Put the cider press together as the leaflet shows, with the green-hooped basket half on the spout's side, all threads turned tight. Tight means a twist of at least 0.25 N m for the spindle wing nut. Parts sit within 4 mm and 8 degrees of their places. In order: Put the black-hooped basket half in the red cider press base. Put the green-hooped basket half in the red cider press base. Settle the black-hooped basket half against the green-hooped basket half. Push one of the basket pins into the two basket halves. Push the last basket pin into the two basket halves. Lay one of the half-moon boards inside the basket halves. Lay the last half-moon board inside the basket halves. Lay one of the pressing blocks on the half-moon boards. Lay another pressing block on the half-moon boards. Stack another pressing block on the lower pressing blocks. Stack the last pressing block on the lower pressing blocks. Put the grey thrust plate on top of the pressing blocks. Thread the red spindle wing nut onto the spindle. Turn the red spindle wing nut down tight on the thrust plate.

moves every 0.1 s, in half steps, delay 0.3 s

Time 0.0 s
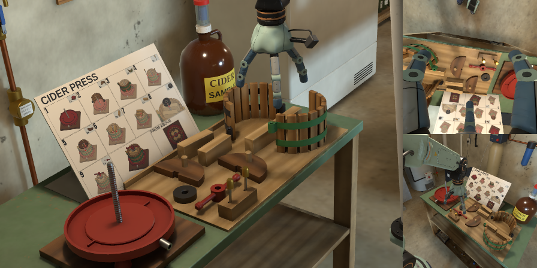C528 R528645576501600500413501450142t500418647i571541647m429541647e599548543

hold
E490499
E465498
E432495
E403493
E389492
E395493
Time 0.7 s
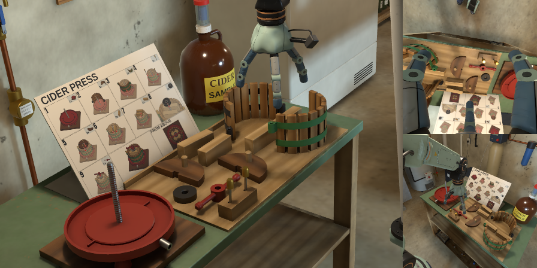C528 R528645576501600500413501450142t500418647i571541647m429541647e599548543

E419494
hold
hold
hold
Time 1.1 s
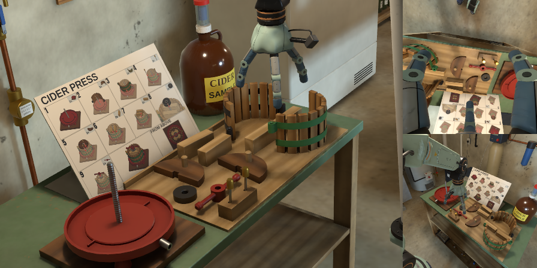C528 R528645576501600500413501450142t500418647i571541647m429541647e599548543

hold
hold
hold
hold
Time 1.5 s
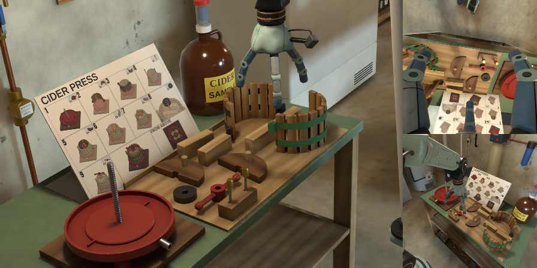C528 R528645576501600500413501450142t500418647i571541647m429541647e599548543

B501501501
B503505507
B507511517
B511518527
B515525535
B518530541
B520533546
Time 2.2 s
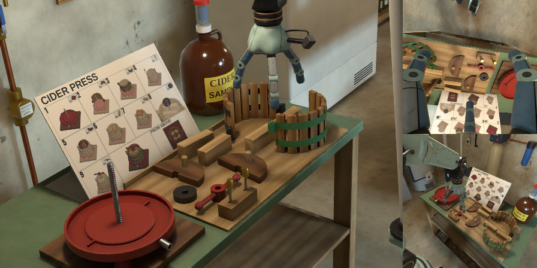C528 R525645574501600500414501448142t500418647i571541647m429541647e597548542

B521534549
B521535551
B520534549
B519532546
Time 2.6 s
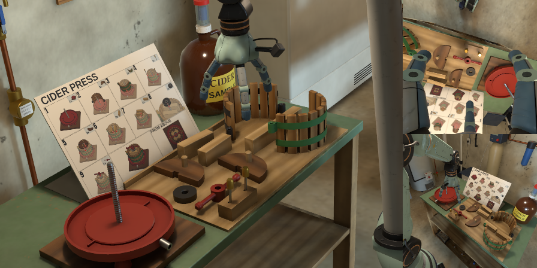C528 R503645562501600501422501437142t500418647i571541647m429541647e576548539

B517528540
B514523533
B510517524
B506510515
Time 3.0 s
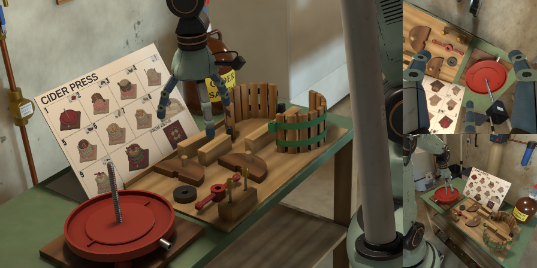C528 R485645547501600501431501428142t500418647i571541647m429541647e563548535

hold
hold
hold
hold
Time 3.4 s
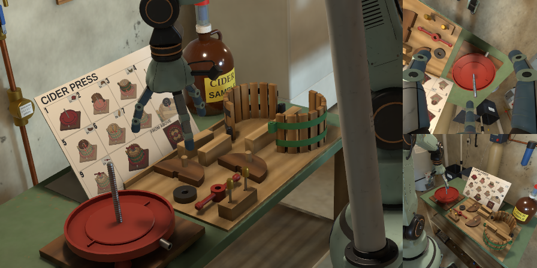C528 R475645537501600501437501422142t500418647i571541647m429541647e553548532

hold
R504500522500504500500t500507500i494497500m506497500
R513500548500508500500t500512500i490494500m510494500
R520500575500512500500t500511500i490494500m510494500
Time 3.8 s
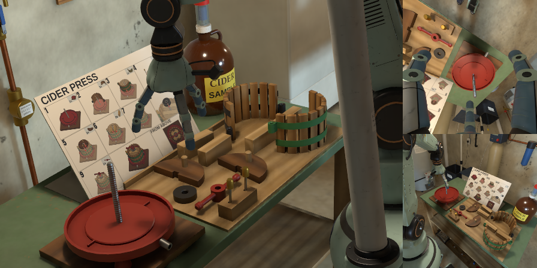C528 R475645537501600501437501422142t500418647i571541647m429541647e554548532

R522500594500516500500t500509499i491495499m509495499
R524498605500518500500t500506500i491495500m509495500
R525498606503518500500t500505500i490495500m510495500
R525500606503518500500t500505500i490494500m510494500
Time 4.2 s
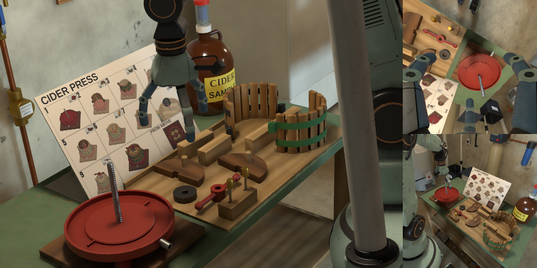C528 R477645546501600500433500426127t500429647i562536647m438536647e555548533

R525500606503518500500t500507500i490494500m510494500
R525500606503518500500t500508500i490494500m510494500
R525500606503518500500t500508500i490494500m510494500
R525500606501518498500t500508500i490494500m510494500
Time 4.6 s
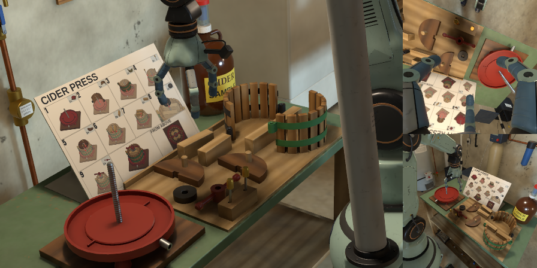C528 R483645569500600500423500436106t500436647i551530647m449530647e554548536

R527500607500518500500t500508500i490494500m510494500
R526500609502518501500t500509500i489494500m511494500
R526500609503518500500t500510500i489494500m511494500
R525500606503518500500t500512500i495497500m505497500
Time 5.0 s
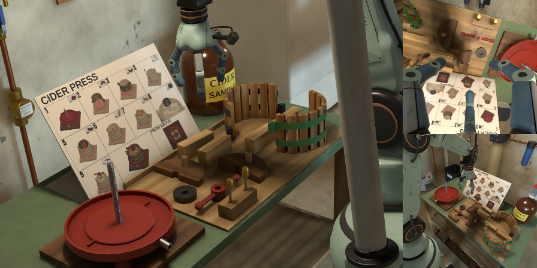C528 R488645592501600500416500446082t500445647i539523647m461523647e551550542

R525500606503518500500t500512500i495497500m505497500
R525500606501518498500t500512500i497498500
R525500606501518498500t500502499i495497499m505497499
R525500606502518501500t500510497i485491494m515491494
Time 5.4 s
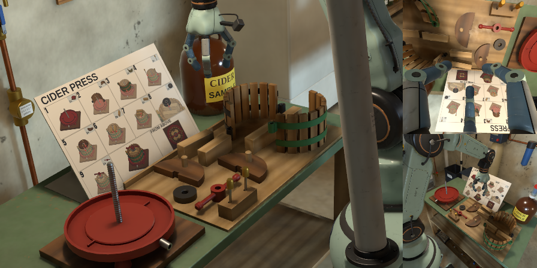C528 R494645615500600499409500458056t500457647i528516647m472516647e547555553

R525500606502518501500t500503499i496498499m504498499
R525500603503518500500t500512498i489494496m511494496
R525500603503518500500t500500502i508504503m493504503
R525502606502518501500m493504502
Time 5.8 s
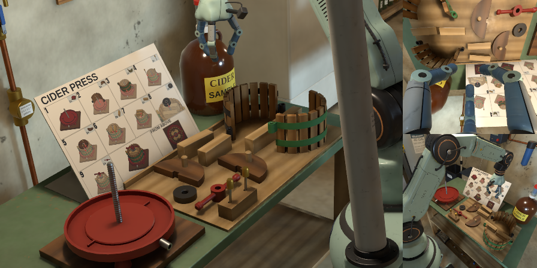C528 R499644638500600499404500471041t500466646i522513646m478513646e544562567

R525508603500518500500
R522534589500516500500
R518562572503512500500
R508586540503506500500
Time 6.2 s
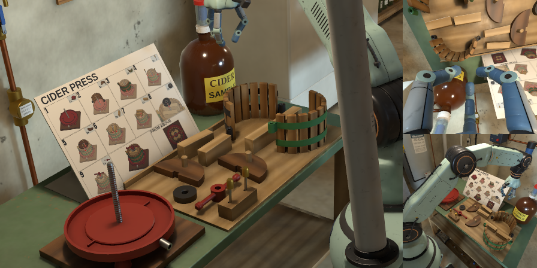C528 R506644664500600499401500486038t500472647i523513646m478513646e542581588

R502602514
R499604502502502501500
R498594499
R500574500
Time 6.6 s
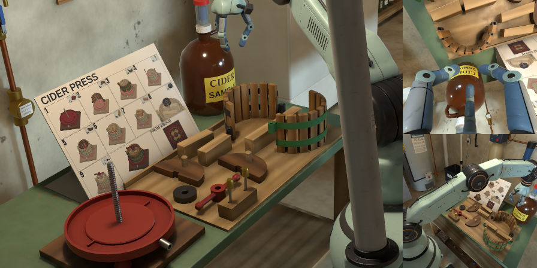C528 R509659676500600499400500494042t500471647i525514647m475514646e541593597

R500548500
R501524498
hold
hold
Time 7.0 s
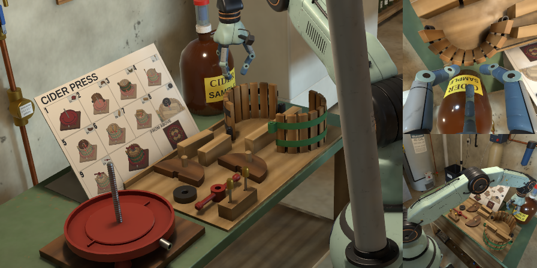C528 R509676676500600500400500494042t500471647i525514647m475514646e541596598

hold
R507508490500498500500
R516518482
R514532483500498500500
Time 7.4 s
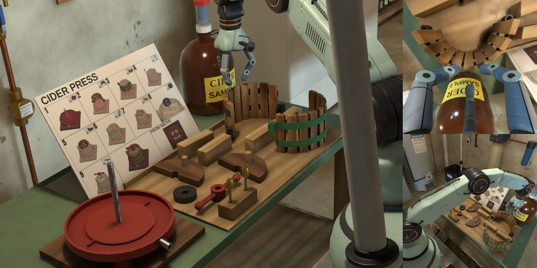C528 R509679676500600500400500494042t500471647i525514647m475514646e541596598

R509542491
R501546498
R499544502t500506500i495498500m503498501
R498536503
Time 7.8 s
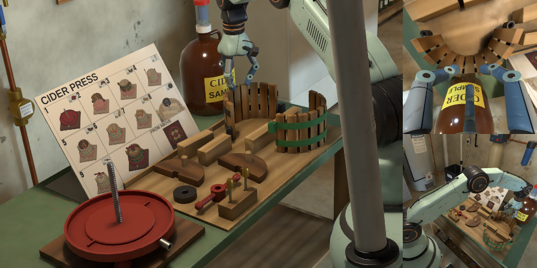C528 R511683673500600500400500493042t500471647i525514647m475514646e541593597

R498526503t500506500i495498500m504498500
R497512500t500502499i498499499m502499499
Rt500506498i493496497m507496497
Rt500509496i489494495m512493495
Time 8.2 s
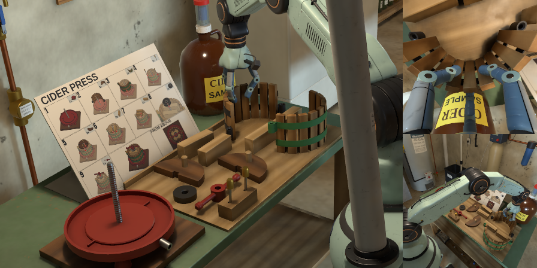C528 R511693674500600500400500493034t500476647i522512647m477513647e540598599

Rt500512495i485492493m515491493
Rt500516492i480489488m521488487
R500500500t500517491i478489485m524486483
Rt500511494i485495491m521488486
